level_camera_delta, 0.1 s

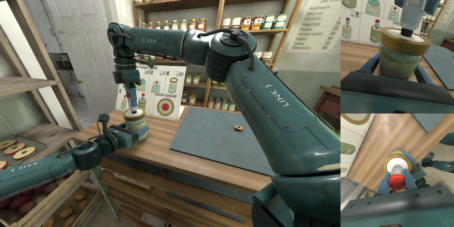R -147 174 406, -1 100 0, 56 1 -83, 34. L -145 290 408, 41 15 90, 91 0 -42, 87. Base. Head -24 29. Camera 344, 0 49 87, 100 0 0

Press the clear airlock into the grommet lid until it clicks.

R500512500500500500490 L500500500500500501490 B500500500 E501500
